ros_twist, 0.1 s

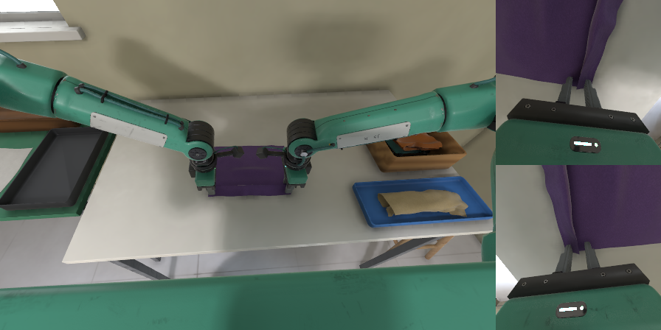R 461 -146 15, 0 1 -100, 100 1 0, 25. L 467 92 15, 0 0 -100, -100 -1 0, 24. Head -3 53. Camera 128 -4 572, 60 -3 -80, -5 -100 0

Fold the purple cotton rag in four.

right_twist: {linear: {x: -0.024, y: -0.007, z: 0.000}, angular: {x: 0.00, y: 0.00, z: 0.00}}
right_gripper: {position: 0.035}
left_twist: {linear: {x: -0.029, y: 0.005, z: -0.001}, angular: {x: 0.00, y: 0.00, z: 0.00}}
left_gripper: {position: 0.035}
head: {pan: 0.00, tilt: 0.00}
